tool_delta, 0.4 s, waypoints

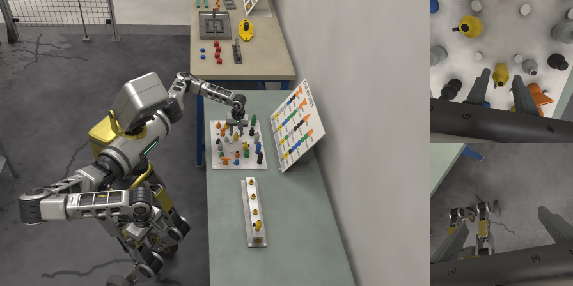R -177 1099 677, 0 100 0, -50 0 -86, 110. L 157 1382 1493, 0 100 0, -99 0 12, 36. Base. Camera 2193, 2 70 72, 100 -3 0

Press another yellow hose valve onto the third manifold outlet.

R500500500 L501499521 B500500500
